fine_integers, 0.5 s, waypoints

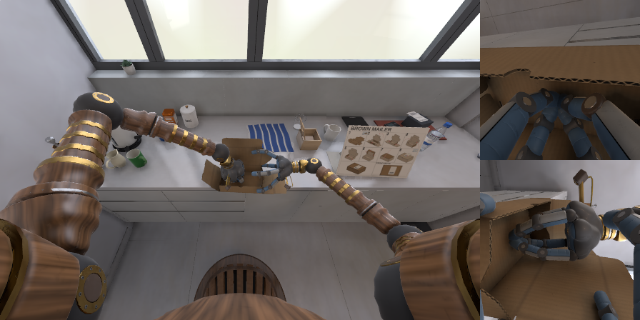R 594 -90 130, 3 98 -18, 69 10 71, 187, tips 0 -114 174, 87 0 182, 0 92 181, -115 2 173. L 602 4 22, 10 -29 -95, -60 75 -29, 0, tips 0 6 178, 11 -1 180, 2 -11 181, -9 -3 179. Base. Head 0 52. Camera 110 -2 827, 62 0 -79, 0 -100 0
59361,-8993,12967,-8182,-19469,-16524,18673,0,-11419,17404,8727,-2,18196,12,9213,18112,-11525,180,17336,60214,413,2189,-10042,29345,-4837,0,0,590,17794,1069,-145,17975,167,-1081,18105,-861,-331,17912,0,0,0,-5,9003

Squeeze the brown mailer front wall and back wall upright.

59381,-9231,13084,-8139,-19445,-16653,16156,0,-9612,18120,8009,-2,17924,44,7981,17927,-9745,177,18160,60207,272,1068,-10064,29412,-4881,0,0,-1866,16014,-2837,-17,14963,-24,3131,14796,2941,-120,14915,29,49,-4,-10,9004
